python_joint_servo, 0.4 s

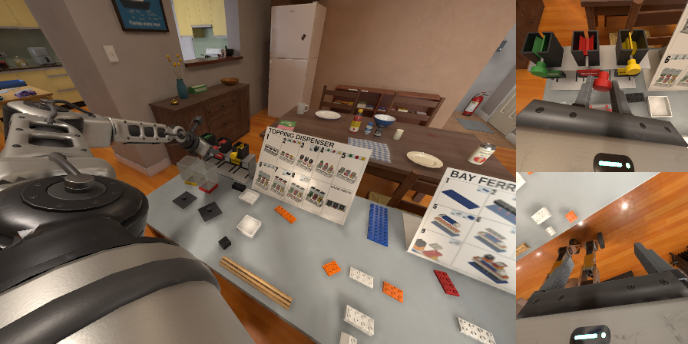R joints 103 79 -97 143 -84 91 -116, 271 -260 260, 0 0 -100, 0 -100 0, 110. L joints 62 96 -91 78 -62 15 -36, 428 670 188, 73 19 -65, 9 -98 -19, 30. Torso joints 473. Base. Head 45 38. Camera 101 61 578, 56 56 -61, 71 -71 0
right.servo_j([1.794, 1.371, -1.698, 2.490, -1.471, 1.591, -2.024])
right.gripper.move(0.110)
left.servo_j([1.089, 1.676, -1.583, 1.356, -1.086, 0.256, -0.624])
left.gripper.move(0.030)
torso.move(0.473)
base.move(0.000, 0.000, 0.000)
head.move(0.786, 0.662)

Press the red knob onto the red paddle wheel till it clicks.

left.servo_j([1.167, 1.584, -1.750, 1.151, -0.518, 0.262, -0.934])
left.gripper.move(0.000)
